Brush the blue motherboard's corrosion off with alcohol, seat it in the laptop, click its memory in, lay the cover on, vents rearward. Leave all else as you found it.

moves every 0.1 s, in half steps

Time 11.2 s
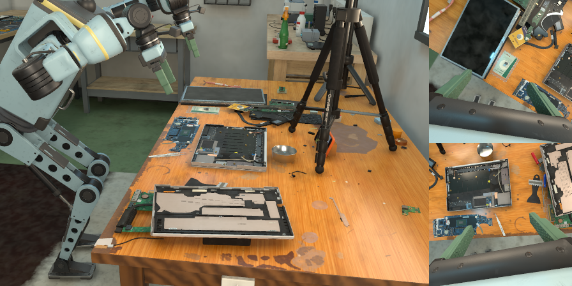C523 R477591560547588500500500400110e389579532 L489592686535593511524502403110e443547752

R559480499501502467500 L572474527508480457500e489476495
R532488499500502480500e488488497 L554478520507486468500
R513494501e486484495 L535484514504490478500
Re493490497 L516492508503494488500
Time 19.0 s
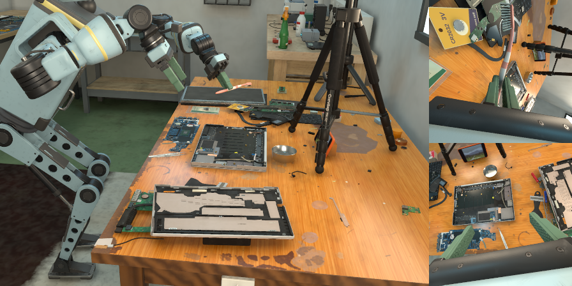C523 R483588560557582499499500400110e388578532 L523622655552568448537428442009e450577749

L509486380466478500500e504520410
L509486393468480501500e499520414
L506490424477484499500
L504496455486490501500
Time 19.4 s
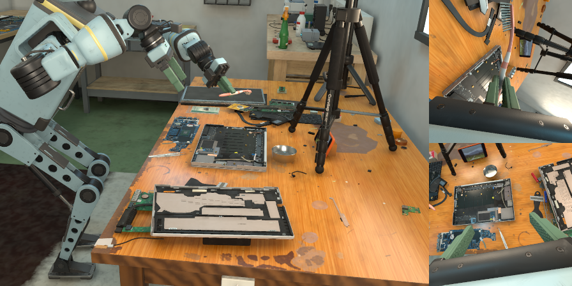C523 R483588560557582499499500400110e388578532 L524620634558558443544418462009e449581731

L504496482
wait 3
L501502502
hold
L501502502
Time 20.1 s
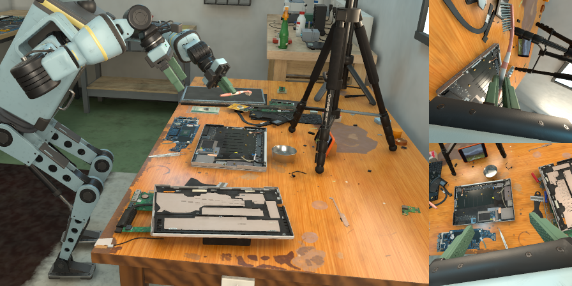C523 R483588560557582499499500400110e388578532 L524620633559557442545418464009e449582729

hold
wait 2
B503499498
B512497491
B525494481
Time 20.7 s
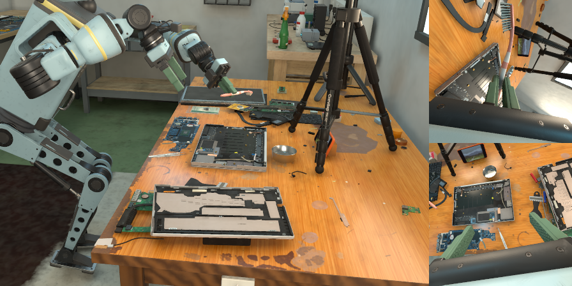C523 R483588558558582499498500400110e389578531 L525619631558557442544418464009e452582727

L506506498 B537491471
B547488463
B554485457
B559484453
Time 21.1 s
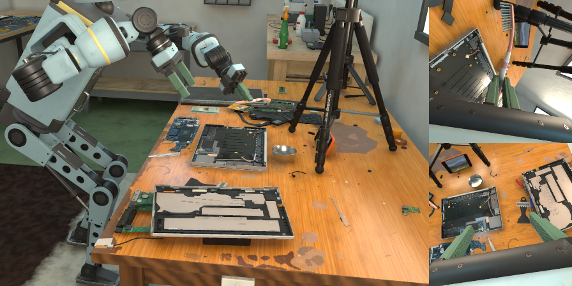C523 R489588541557582493487500401110e392578524 L539620609552557436540418459009e476582712

B560484452
B559484453
B555485456
L499498498499500498500 B548487462
